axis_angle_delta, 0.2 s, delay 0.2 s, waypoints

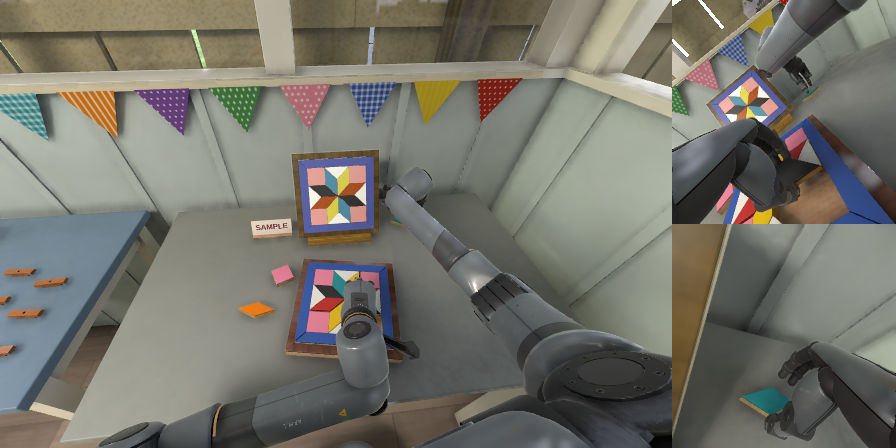R 679 -453 45, 0 0 -100, 69 -72 0, 52, tips 17 13 124, 27 81 125, 6 81 125, -13 40 66. L 403 -177 59, 29 -10 -95, -90 32 -31, 32, tips 17 -22 124, 26 -71 124, 6 -71 125, -13 -41 61. Base. Camera 129 -25 624, 69 -22 -69, -30 -95 0

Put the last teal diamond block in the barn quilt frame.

right position: 0.0 0.0 0.0; gripper: 5.2; thumb: 0.0 0.0 0.0; index: 0.0 0.0 0.0; ring: 0.0 0.0 0.0
left position: 0.1 -0.1 -1.3; rotation: -0.32 0.75 0.57 0.9; gripper: 1.8; thumb: 0.0 -0.5 -0.1; index: 0.0 0.2 0.0; middle: 0.0 0.2 0.0; ring: 0.0 0.0 0.0
base: 0.0 0.0 0.0
